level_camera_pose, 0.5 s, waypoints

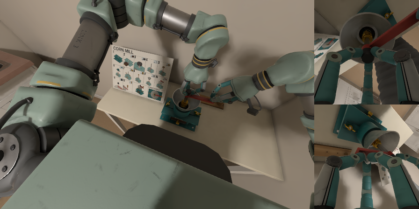R 254 383 271, -49 85 19, -79 -53 32, 5, tips 0 -12 144, 9 5 145, -8 5 145. L 148 383 314, 0 100 0, 86 0 -51, 20, tips 0 18 145, 12 -9 144, -21 -7 146. Base. Camera 639, 0 85 53, 100 0 0
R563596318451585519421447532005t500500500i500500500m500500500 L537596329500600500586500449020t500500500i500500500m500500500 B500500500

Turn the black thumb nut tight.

R563596318451585520421447532007t501507498i477493484m521489484 L537596328500600500548500412005t499487494i492512494m526503488
